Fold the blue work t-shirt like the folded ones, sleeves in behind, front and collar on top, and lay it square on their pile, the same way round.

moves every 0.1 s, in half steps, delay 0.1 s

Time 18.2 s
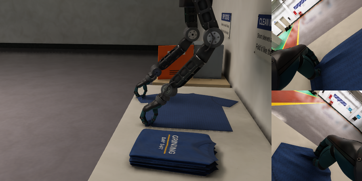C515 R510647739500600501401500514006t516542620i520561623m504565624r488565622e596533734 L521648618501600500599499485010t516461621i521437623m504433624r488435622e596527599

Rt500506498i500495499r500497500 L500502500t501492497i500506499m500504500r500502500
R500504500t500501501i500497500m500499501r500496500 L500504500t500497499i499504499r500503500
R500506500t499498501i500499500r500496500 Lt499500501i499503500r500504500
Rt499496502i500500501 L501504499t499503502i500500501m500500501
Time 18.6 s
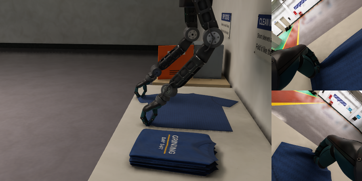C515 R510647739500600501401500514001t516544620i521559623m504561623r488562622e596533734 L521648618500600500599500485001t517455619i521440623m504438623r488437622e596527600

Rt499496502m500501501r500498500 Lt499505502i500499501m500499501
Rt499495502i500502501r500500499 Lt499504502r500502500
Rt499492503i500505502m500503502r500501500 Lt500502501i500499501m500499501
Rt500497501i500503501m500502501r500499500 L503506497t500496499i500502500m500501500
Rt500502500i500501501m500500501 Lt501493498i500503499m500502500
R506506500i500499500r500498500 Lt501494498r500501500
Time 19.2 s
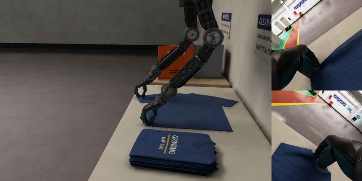C515 R510647739499600501401499515006t515539623i520559624m504562624r488560622e596533733 L520648618500600501599500485004t516459622i521442624m504439624r488441622e596527600

R506504500t501505499i500498500m500499500 L504504499t501493498i500503499m500502500
Rt501511496i500494498m500497499r500499500 Lt502485494i500508498m500504499
R506506500t502516493i500491497m500495498r500499500 Lt502482491i499511496m500505498
Rt503520491i500488496m500494498r500498500 L504506499t502481491i499512496m500505498r500501500
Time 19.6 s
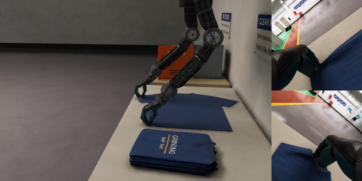C515 R510647739500600501401499514001t516543622i521558624m504560624r488558622e596533734 L520648618500600500599500485000t516457621i521442624m504441624r488442622e596527600

Rt503520490i500488495 Lt502481491i499513496m500505499
Rt502521490i499487495m500495499 Lr500501500
Ri499486495r500499500 Lt503480490i500513495r500502500
L506504497t503479490i500514495m500505498r500502500
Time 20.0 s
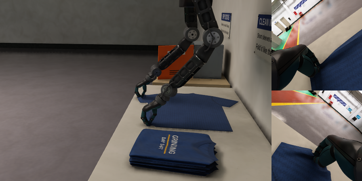C515 R510647739500600501401499515000t516544622i521558624m504557624r488556622e596533734 L520648619500600501599500485000t516457622i520443624m504443624r488443622e596527600

Rt502522489m501495498r500499500
Ri499485494r500499500 L504506499t502478490r500501500
Rr500499500 Lr500501500
Lt502478489m501505498
Lt502478489i499515494r500501500
hold
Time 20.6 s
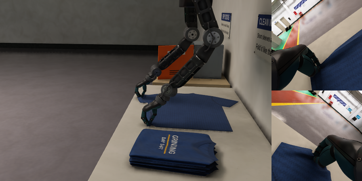C515 R510647740499600501401499515000t516544622i522558624m505556624r488555622e596533734 L520648618500600501599500485000t516456622i521442625m504444623r488445622e596527600

hold
R506480497499500499500 L504494499497500500500i498515494
R508456497497500497500 L506482500
R510442499 L507478501t502478489
R510442499 L504478501
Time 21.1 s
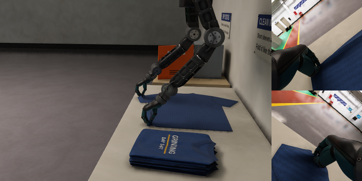C515 R511643739500600500401500515000t516545622i522558624m505556624r488555622e600532735 L521646618500600499599500485000t517456622i521442625m504444623r488446622e598527600

R514446494 L504480499
R521450496 L508482497
R524452496 L508482497
R528454497e548480514 L510482499
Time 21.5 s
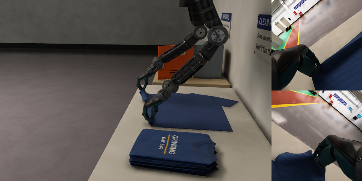C515 R514632739501600500401501515000t516545622i522558624m505556624r488555622e610529737 L522642618500600499599500485000t516456622i521442625m504444623r488446622e601525598

R533456496e547476521 L513484499
R537456494e548474517 L513484499
R540460492e549474507 L514486497
R542462492 L516486496
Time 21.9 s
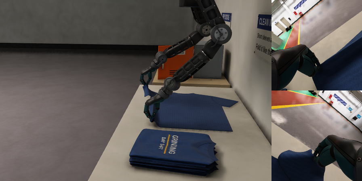C515 R521622738501600500401501515000t516545622i522558624m505556624r488555622e620525740 L524638618500600499599500485000t516456622i521442625m504444623r488446622e605522596

R545466494 L517488497
R548468492 L517488497
R552472490 L517490497
R552474490 L520490497
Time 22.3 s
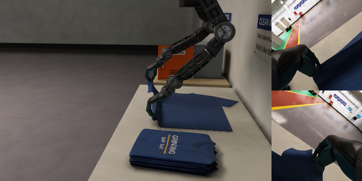C515 R530615736501600500401501515000t516545622i522558624m505556624r488555622e630519740 L528636617500600499599500485000t516456622i521442625m504444623r488446622e608520595

R557478492 L520492497
R558482490 L521492496
R561486490 L521494496
R559488492 L523496497
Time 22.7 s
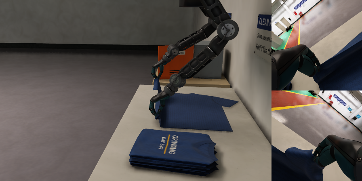C515 R541610735501600500401501515000t516545622i522558624m505556624r488555622e640512737 L532634617500600499599500485000t516456622i521442625m504444623r488446622e612517595

R561492490 L521498499
R559496489 L521498496
R559500489 L523500494
R562504492 L521500496
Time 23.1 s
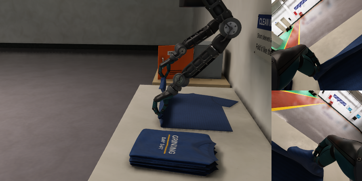C515 R554608733501600500401501515000t516545622i522558625m505556624r488555622e648504734 L536633616500600499599500485000t516456622i521442625m504444623r488446622e615515596

R564508490 L520502497
R561512490 L521504496
R558516490 L523506497
R557520492 L520506497
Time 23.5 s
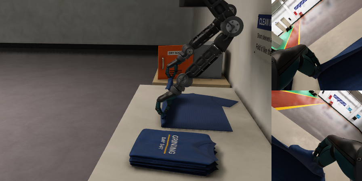C515 R566610731501600500401501515000t516545622i522558625m505556624r488555622e653497729 L541633615500600499599500485000t516456622i521442625m504444623r488446622e617514597

R555522490 L520508497
R550522490 L518508496
R533516493
R513506499
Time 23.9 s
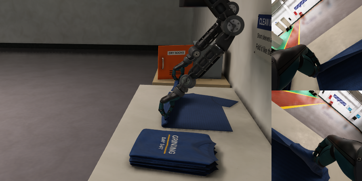C515 R577614729501600500401501515000t516545622i522558625m505556624r488555622e655494724 L545635615500600499599500485000t516456622i521442625m504444623r488446622e618513599

hold
L500500500
hold
hold
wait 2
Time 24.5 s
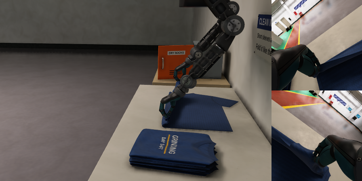C515 R579615729501600500401501515000t516545622i522558625m505556624r488555622e655493723 L545635614500600499599500485000t516456622i521442625m504444623r488446622e618513599

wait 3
R514510500500500506500 L506502500500502506500
R528518500500500511500 L510504499503502511500
R540526497500500514500 L516508499504500513500
R538528493503500514500 L514508497503500514500
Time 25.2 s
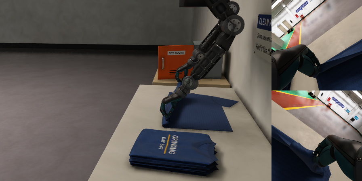C515 R582617729496600500401496515000t516545622i522558625m505556624r488555622e655493721 L546636614495600501599505485000t516456622i521442625m504444623r488446622e619513601

R535532493503500514500 L513510499503500514500
R535534493501500513500e484520484 L514512497501500513500e493506518
R533536496501500513500e483524500 L511514497501500513500e490508510
R528536497501500513500i498485494e482528507 L511512500501500513500t502478489e489510508
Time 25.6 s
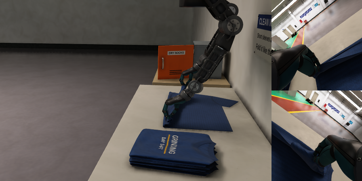C515 R589624728486599501402486515000t516545622i522558625m505556624r488555622e652496715 L549638614486599502598514485000t516456622i521442625m504444623r488446622e618513606

R527538496501500513500e476534507 L511514497501500513500e486512506
R524540496501500513500e475538511 L511514497503500514500e483514503
R520540497503500514500e469542517 L507514499503500514500e480516500
R517540500504500513500e463546517 L507514499501500513500e479518496
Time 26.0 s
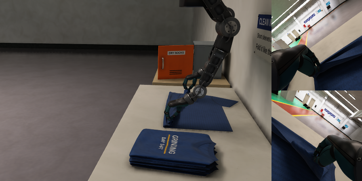C515 R594631727476597503404476515000t516545622i522558625m505556624r488555622e647503717 L550640614476597504596524485000t516456622i521442625m504444623r488446622e615516608

R517542500503500511500 L507516499501500513500e475518494
R511544497501500513500r500499500 L506516497501500513500e472522494
R510544499501500513500 L504516499503498514500e467522493
R506540500501500510500 L503514500503500511500
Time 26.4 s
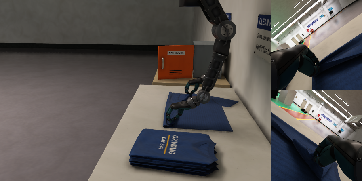C515 R597640727467594505407467514000t516545622i522558625m505556624r488554622e638513720 L551643614467594505593533485000t516456622i521442625m504444623r488446622e610519607

R503526500500500506500 L501510499501500507500
hold
R504502499500500500500
hold
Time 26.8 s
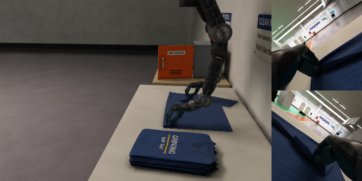C515 R597644727463593505408463514000t516545622i522558625m505556624r488554622e628521723 L551645614463593505592538486000t516456622i521442625m504444623r488446622e606522606

R500502500
hold
hold
hold
R504498499500500497500m500495498 L503498500500500497500
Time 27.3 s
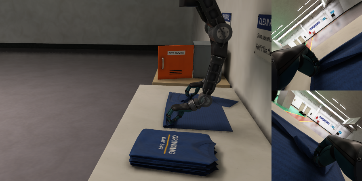C515 R597644727463593505408463514000t516545622i522558625m505556624r488554622e627521723 L552645614463593505592537486000t516456622i521442625m504444623r488446622e606522606

R506498497500500494500t502514494i498489496m500497499r500502500 L506498500500500494500t501485493i499512496m500503499r500499500e513492490
R508498497500500494500t500500499i499496499m499501500r500505500 L508498500499500493500t499499500i499504499m500499501r500496500e514490486
R506498497499500493500t499487502i499504500m499506501r500508500 L508498497499500493500t499512502i500496500m500493502r500492500
R507498499499500493500t500485503i500505501m500507502r500508500 L507498499499500493500t499514502i500495500m500493501r500492500
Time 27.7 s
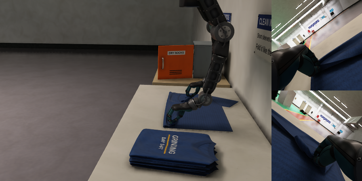C515 R598644726466594505407466514000t515544622i521558625m504557624r488557622e630520722 L553644614466594505593534486000t516457623i521442625m504443624r488443622e608521604

R508498500499500493500t500485502i500507501m500507501r500506500 L507498499499500493500t499514502i500494501m500494501r500494500
R507498499499500493500i500505500m500505500r500505500 L507498499499500493500i500495500m500495500r500495500e513490487
R507498499500500492500t500495500i500504500m500504500r500505500 L507496499499500493500t500505500i500495500m500495500r500495500e513490482
R508498497500500492500t500497500i500504500m500504500r500505500 L508498497499500493500t500504500i500495500m500495500r500495500
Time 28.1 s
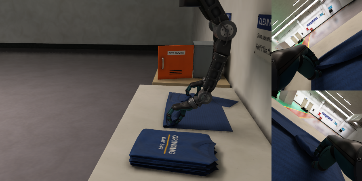C515 R600644726471596504405471514023t515528624i521565625m504565625r488565622e634517721 L554644613471596504595529486022t515472625i521435625m504435625r488435622e611519603

R507496499499500493500t500495500i500505500m500505500r500506500 L508498500500500492500t500504499i500496500m500496500r500495500
R506496500499500493500i500505500m500504500 L506498500500500492500t500504500i500496500m500496500r500495500
R507498499499500493500t500495500i500505500m500505500r500505500 L507498499499500493500t500505500i500496500m500496500r500495500e509492486
R507498499499500493500t500496500i500504500m500504500r500504500 L507498499500500494500t500505500i500495500m500495500r500496500e509492486
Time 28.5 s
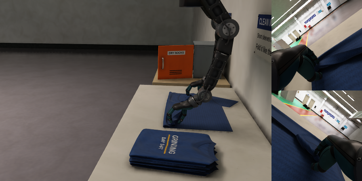C515 R602643726477597503404477514033t515523624i521571625m504571625r488572622e637514720 L556644613477597504596523485032t515477624i521430625m504429625r488428622e613517601

R507498499499500493500t500495500i500505500m500505500r500505500 L507498499499500493500t500505500i500495500m500495500r500496500
R508498500500500494500t500495500i500504500m500504500r500504500 L507498499499500493500t500505500i500495500m500495500r500496500
R507498499500500494500 L507498499499500493500
hold
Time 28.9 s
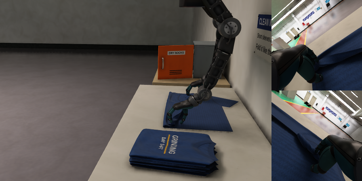C515 R603643726481598503403481514044t515517624i521577625m504577625r488577622e639512720 L558643613482598503597519485045t514483624i521424625m504423625r488423622e615516600

hold
hold
hold
R503502500497502489500 L504502499499500490500
R508506500496502479500 L508504500497500480500
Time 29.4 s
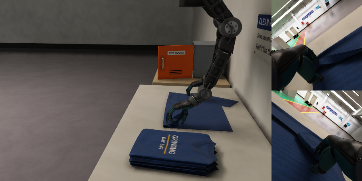C515 R604643725482598503403482514046t515516624i521577625m504577625r488578622e640511720 L558643613483598503597517485047t514484624i521423625m504422625r488423622e615515599

R513506499497500475500 L513506499496500476500
R517508497496500476500 L516506499496500476500
R518506496497500477500 L520506494497500477500
R524504496497500480500 L523504494497500480500
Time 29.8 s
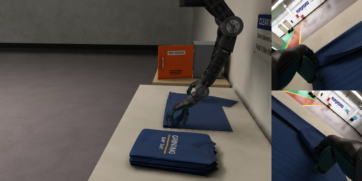C515 R606644725498600500401498515046t515516624i521577625m504577625r488578622e643508719 L561644612498600500599502485047t514484624i521423625m504422625r488422622e617514599

R528500494499500484500 L528502494496500484500
R533500496497500489500 L533500496497500489500
R534500494499500493500 L534500494499500493500
R534500494 L533500493
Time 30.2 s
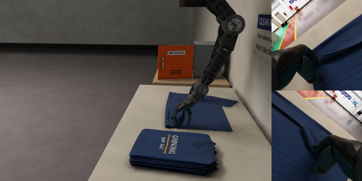C515 R612644724510600499402510515046t515516624i521577625m504577625r488578622e645506720 L567645611509600498598491485047t514484624i521422625m504422625r488422622e619512599

R533498493 L531498494
R530496496 L533496496
R527488496 L530488496
R524478496 L523480497
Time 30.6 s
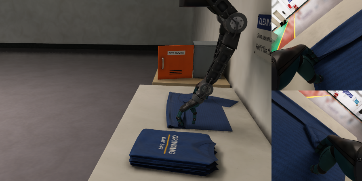C515 R619644723511599498402511515046t515516624i521577625m504577625r488578622e646505719 L574644610511599498598489485047t514484624i521422625m504422625r488422622e621510599

R520468497 L517468497
R514464497 L511464497
R504474499 L507474499
hold
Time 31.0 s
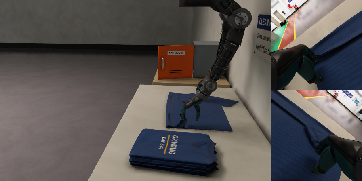C515 R623638722511599498402511515046t515516624i521577625m504577625r488578622e650499718 L578639609511599498598489485047t514484624i521422625m504422625r488422622e626504598

L499498501
hold
hold
Re501500513
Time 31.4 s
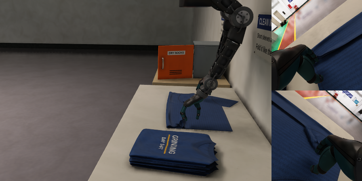C515 R623637722511599498402511515046t515516624i521577625m504577625r488578622e651498718 L578637609510599498598489485047t514484624i521422625m504422625r488422622e627503598

Re503500525
Re504500533
Re503500534
Re503500534
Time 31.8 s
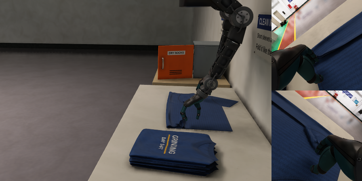C515 R623637722511599498402511515046t515516624i521577625m504577625r488578622e652498722 L578637609511599498598489485047t514484624i521422625m504422625r488422622e627503598

Re501502535
Re500502537
Re497502537
Re497504537
